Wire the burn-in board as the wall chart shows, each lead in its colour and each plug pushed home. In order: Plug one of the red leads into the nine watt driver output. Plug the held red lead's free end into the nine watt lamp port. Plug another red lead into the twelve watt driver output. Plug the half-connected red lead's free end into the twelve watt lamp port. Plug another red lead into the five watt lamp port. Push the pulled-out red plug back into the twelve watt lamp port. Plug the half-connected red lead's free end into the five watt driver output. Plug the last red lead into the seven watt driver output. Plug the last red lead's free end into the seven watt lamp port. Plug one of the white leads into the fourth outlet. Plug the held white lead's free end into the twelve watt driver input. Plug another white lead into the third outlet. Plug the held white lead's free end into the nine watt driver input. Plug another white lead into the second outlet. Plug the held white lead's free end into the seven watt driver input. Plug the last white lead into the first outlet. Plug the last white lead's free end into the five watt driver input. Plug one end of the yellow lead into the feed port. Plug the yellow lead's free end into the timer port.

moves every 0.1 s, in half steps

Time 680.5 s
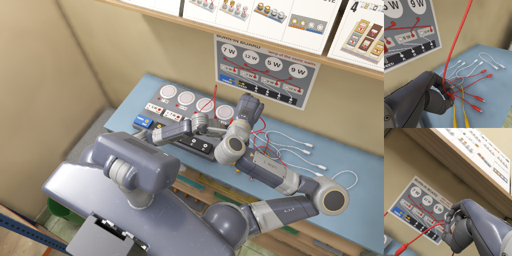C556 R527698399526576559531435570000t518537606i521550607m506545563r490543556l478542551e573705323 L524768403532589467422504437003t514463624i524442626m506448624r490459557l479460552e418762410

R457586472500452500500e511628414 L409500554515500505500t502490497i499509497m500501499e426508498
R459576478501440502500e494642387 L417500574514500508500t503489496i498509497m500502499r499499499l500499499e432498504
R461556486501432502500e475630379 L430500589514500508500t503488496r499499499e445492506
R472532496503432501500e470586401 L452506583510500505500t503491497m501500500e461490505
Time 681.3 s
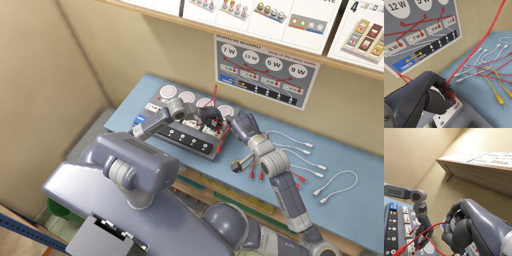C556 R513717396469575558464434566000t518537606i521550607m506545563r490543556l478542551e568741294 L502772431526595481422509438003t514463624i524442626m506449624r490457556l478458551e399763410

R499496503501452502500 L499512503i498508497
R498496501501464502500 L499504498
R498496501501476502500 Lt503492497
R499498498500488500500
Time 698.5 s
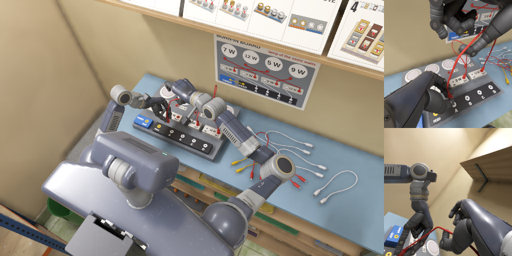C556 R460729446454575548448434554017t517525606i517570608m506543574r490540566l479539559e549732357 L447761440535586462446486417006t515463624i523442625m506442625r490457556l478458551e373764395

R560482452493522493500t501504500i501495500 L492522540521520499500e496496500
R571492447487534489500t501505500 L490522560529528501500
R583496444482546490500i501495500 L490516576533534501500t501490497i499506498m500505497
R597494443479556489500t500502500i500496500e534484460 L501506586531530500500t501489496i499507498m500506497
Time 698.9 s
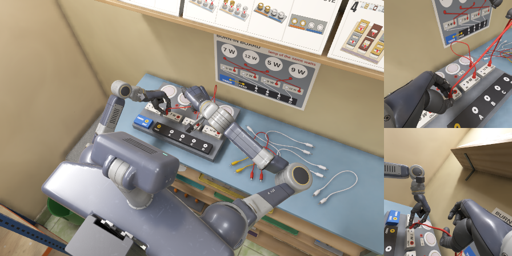C556 R478728434474583550463444574010t518529607i518565608m506543574r490540566l479539559e559729347 L445765456528592474428503430006t515463624i524441626m506443625r490457556l478458551e372761398

R604494441478560490500t500501500e532472464 L513500590526522500500t501488496
R607492437475560494500t499502499e528460469 L523502584517514501500i499509497m500505498
R605498438474560495500t499499499i500498499e526454473 L534502571t501494498i500503499
R606514440473560498500t500502498i501495498m500500499r500500498l500501499e519464474 L532512556t499505502i501500501m500499502r500503510l501503509
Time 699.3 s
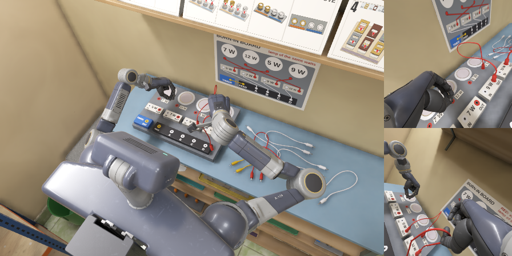C556 R503728421499591540500460591008t517530606i518562608m506543574r490540566l479539559e566721339 L451766474526595481422508438000t516456622i523446624m506447623r490457556l478459551e378754409

R472498512507484500500t500500499i500499499m500500501r500499500l500501500e492514510 L492496479500500500500t499503502i500501501m500501502
Rt500503499i500497499m500500499r500500499e486524520 Lt499502502i500503501m500502502
Rt501506498i501496498m500500497r500500497l500500498 L487494482t500498501i500504500m500503500
R496498498i501494498r500500497l501500497 Lt501496499m500502499
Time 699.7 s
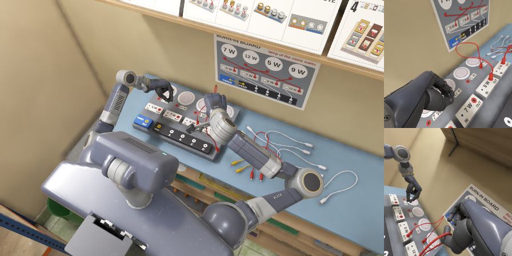C556 R496727424494589545489455588001t518534605i519557606m506543571r490540563l478540558e565723340 L448766470526595480422508438000t515459625i524448626m506448625r490460566l479461560e377754408

Rt501505498m500500497r500500497 Lt501490497i499505498m500505498r500499498l500499498
Rt499496502i499506502m500500502r500500502l500500502 Lt501487495i498507497m499507497r500500497l501500497
Rt499494503r500501503l500499503 Lr500500497l501500497
Rt499494503i499506502 Lr500500497l501499497
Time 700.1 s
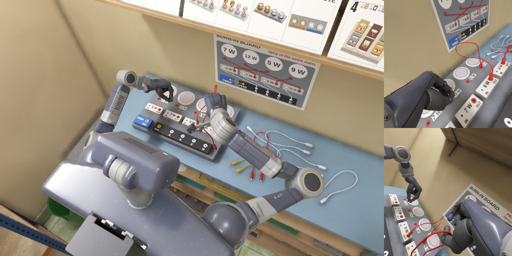C556 R496727425494589545489455588005t518532606i518561607m506543573r490540565l479539559e565723340 L449766470526595480422508438000t515456624i524450625m505450625r490460563l479461557e377755408

Rt499496502m500500502r500500502 Lm500505497r500500497l501500497
Rt499498501m500501502 Lr500500497l500500498
Lr500500497l500500498
Rt500501500 Lr500499497l500500498
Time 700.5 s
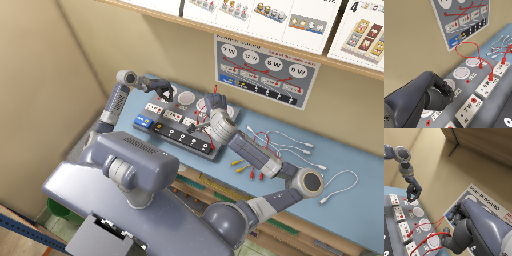C556 R496727425494589545489455588009t517529608i518562608m506544574r490540566l479539559e565723340 L449766470526595480422508438000t515456624i524450625m506450625r490460559l479461553e377755408

L501498497l500499498
Rt501502499
Lr499499499l500499499
Rt501502499 Ll500499499
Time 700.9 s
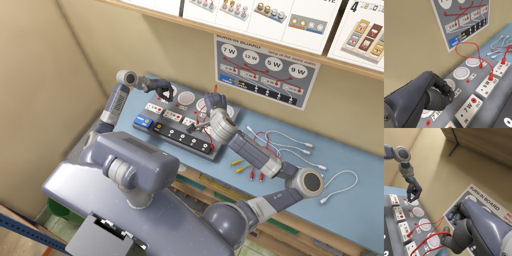C556 R496727425494589545489455588008t517530607i518562608m506544575r490540566l479539559e565723340 L449766470526595480422508438000t515456624i524450625m506450625r490459557l479460552e377755408

Rt500502499 Lr500499499l500499499
Lr500499499l500499499
Lr500499499
Lr500499499
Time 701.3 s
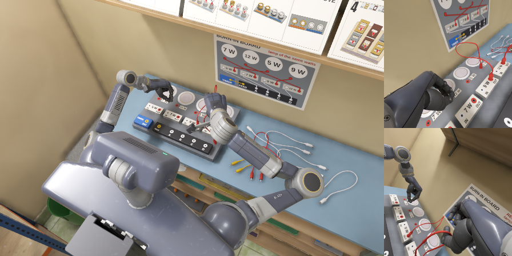C556 R496727425494589545489455588006t518532606i518562608m506544575r490540566l479539559e565723340 L449766470526595480422508438000t515456624i524450625m506450625r490458556l478458551e377755408

hold
hold
hold
hold
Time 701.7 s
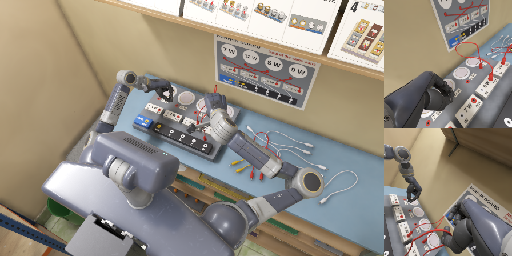C556 R496727425494589545489455588006t518532606i518562608m506544575r490540566l479539559e565723340 L449766470526595480422508438000t515456624i524450625m506450625r490457556l478458551e377755408

hold
hold
hold
hold
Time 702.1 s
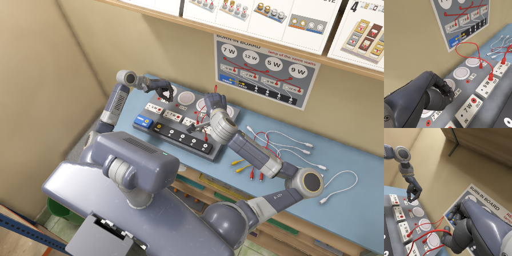C556 R496727425494589545489455588006t518532606i518562608m506544575r490540566l479539559e565723340 L449766470526595480422508438000t515456624i524450625m506450625r490457556l478458551e377755408

hold
hold
hold
hold
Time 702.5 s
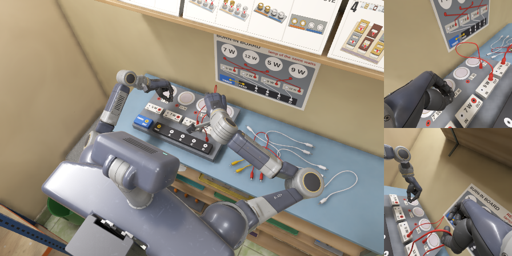C556 R496727425494589545489455588006t518532606i518562608m506544575r490540566l479539559e565723340 L449766470526595480422508438000t515456624i524450625m506450625r490457556l478458551e377755408

hold
hold
hold
Rt500500499
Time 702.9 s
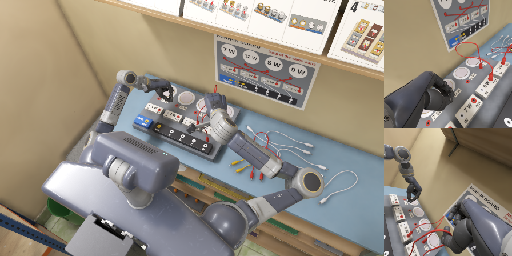C556 R496727425494589545489455588006t518532606i518562608m506544575r490540566l479539559e565723340 L449766470526595480422508438000t515456624i524450625m506450625r490457556l478458551e377755408

hold
hold
hold
hold
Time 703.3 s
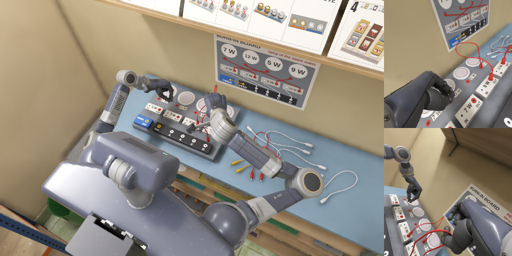C556 R496727425494589545489455588006t517532605i518562608m506544575r490540566l479539559e565723340 L449766470526595480422508438000t515456624i524450625m506450625r490457556l478458551e377755408

hold
hold
hold
hold
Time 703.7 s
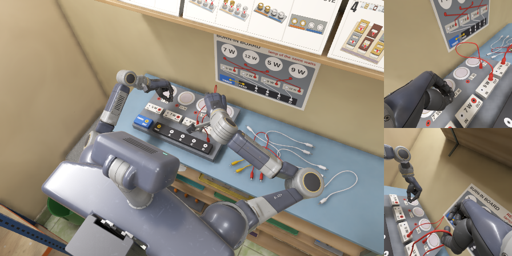C556 R496727425494589545489455588006t517532605i518562608m506544575r490540566l479539559e565723340 L449766470526595480422508438000t515456624i524450625m506450625r490457556l478458551e377755408

hold
hold
hold
hold
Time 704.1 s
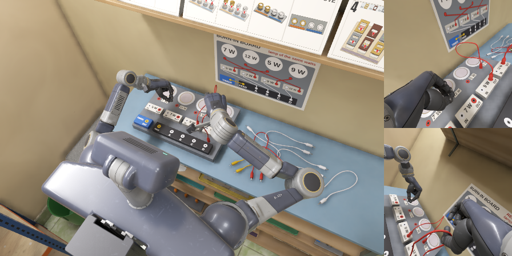C556 R496727425494589545489455588006t517532605i518562608m506544575r490540566l479539559e565723340 L449766470526595480422508438000t515456624i524450625m506450625r490457556l478458551e377755408

hold
hold
hold
hold
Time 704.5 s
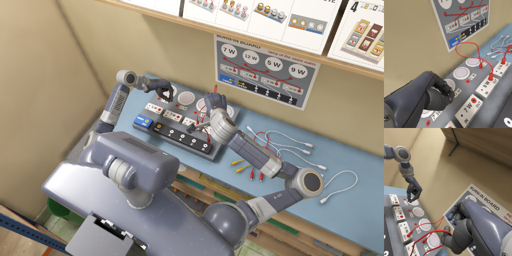C556 R496727425494589545489455588006t517532605i518562608m506544575r490540566l479539559e565723340 L449766470526595480422508438000t515456624i524450625m506450625r490457556l478458551e377755408

hold
hold
hold
hold
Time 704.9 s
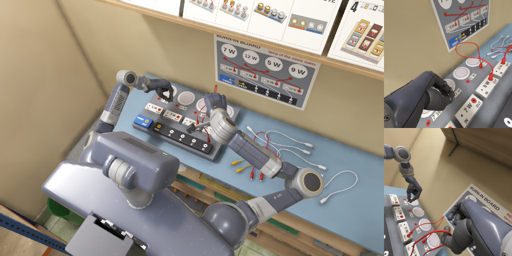C556 R496727425494589545489455588006t517532605i518562608m506544575r490540566l479539559e565723340 L449766470526595480422508438000t515456624i524450625m506450625r490457556l478458551e377755408

hold
hold
hold
hold
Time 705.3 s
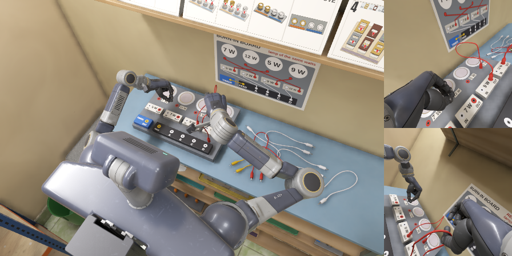C556 R496727425494589545489455588006t517532605i518562608m506544575r490540566l479539559e565723340 L449766470526595480422508438000t515456624i524450625m506450625r490457556l478458551e377755408

hold
hold
hold
hold
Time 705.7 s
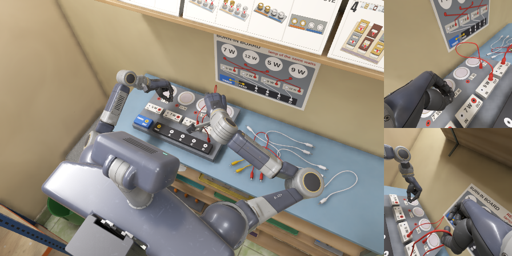C556 R496727425494589545489455588006t517532605i518562608m506544575r490540566l479539559e565723340 L449766470526595480422508438000t515456624i524450625m506450625r490457556l478458551e377755408

hold
hold
hold
hold
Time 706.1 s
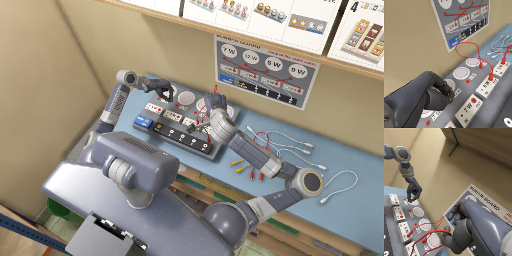C556 R496727425494589545489455588006t517532605i518562608m506544575r490540566l479539559e565723340 L449766470526595480422508438000t515456624i524450625m506450625r490457556l478458551e377755408

hold
hold
hold
hold
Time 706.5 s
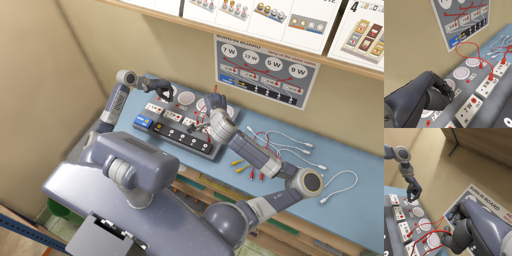C556 R496727425494589545489455588006t517532605i518562608m506544575r490540566l479539559e565723340 L449766470526595480422508438000t515456624i524450625m506450625r490457556l478458551e377755408

hold
hold
hold
L500498496
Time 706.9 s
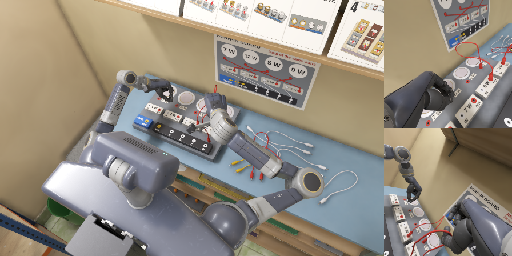C556 R496727425494589545489455588006t517532605i518562608m506544575r490540566l479539559e565723340 L449766470526595480422508438000t515456624i524450625m506450625r490457556l478458551e377755408

L492498484t501492497i499503499m500503498r500500501l500500501
L482498467t501503499i500495500m500495500r500501502l501502503
L467498438t500513500i501489500m500487500r500502505l501502504
L454498413t500516501i501484501m500485501r500502508l501502507
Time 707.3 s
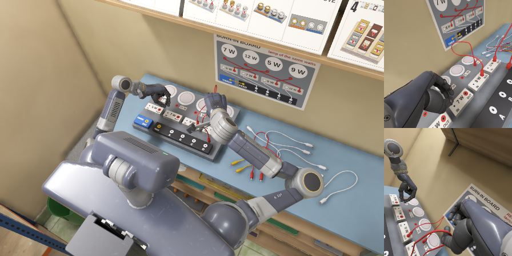C556 R496727425494589545489455589006t517532605i518562608m506544575r490540566l479539559e565723340 L443766460526595481422508438006t515463623i524443625m506441625r490459559l479460554e374759402

L454498397i500489500r500501507e472540428
L463496394i499494500e478536429
L500492404494500501500m500499500r500500502l500500502
L543488417490500504500
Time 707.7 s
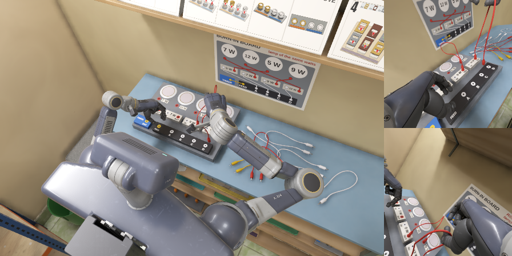C556 R496727424494589545489455588006t517532605i518562608m506544575r490540566l479539559e565723340 L439765439526594479423507437024t515472624i524434625m506434626r490460565l479461559e370767387

L578486429490502504500
L598486438489502502500
L593488457489500502500e530484552
L580492481492500502500e528478553
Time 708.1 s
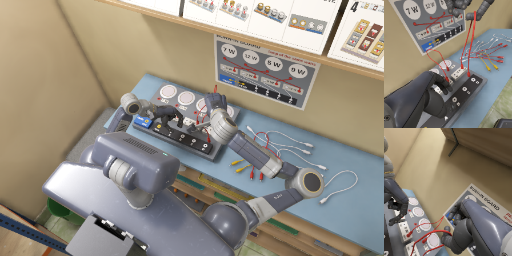C556 R496727425494589545489455589006t517532605i518562608m506544575r490540566l479539559e565723340 L457762428523593473422501437024t515473625i524434625m506434625r490460566l479461560e376766394

L562502516e528480546
L550512547499500498500e527482540
L543516567e527480540
L541516571
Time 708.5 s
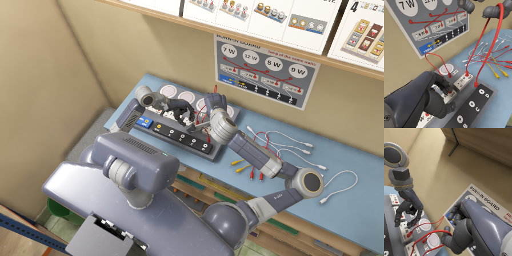C556 R496727425494589545489455588006t517532605i518562608m506544575r490540566l479539559e565723340 L470764437523593470422499437024t515473625i524434625m506434625r490460566l479461560e382762404

L536516562
L527516549
L520522525
L515530502
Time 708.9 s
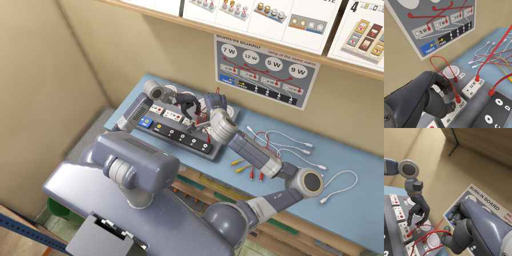C556 R496727425494589545489455588006t517532605i518562608m506544575r490540566l479539559e565723340 L477770448523593470422499437024t515473625i524434625m506434625r490460566l479461560e387759409

L513530487
L513524483
L511514484
L509506488t500495500i500504500m500505500
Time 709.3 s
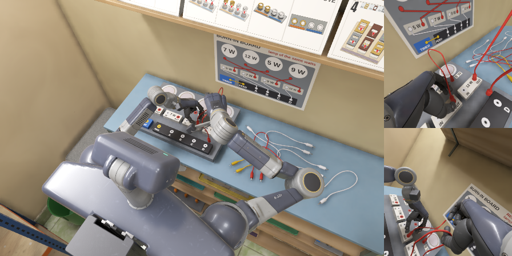C556 R496727425494589545489455588006t517532605i518562608m506544575r490540566l479539559e565723340 L480775445523593471422500437024t515473625i524434625m506434625r490460566l479461560e388763406

L505502492t500494500i500505500
L500500496i500505500m500505500
Lt500495500i500505500m500505500
Lt500495500i500505500m500505500
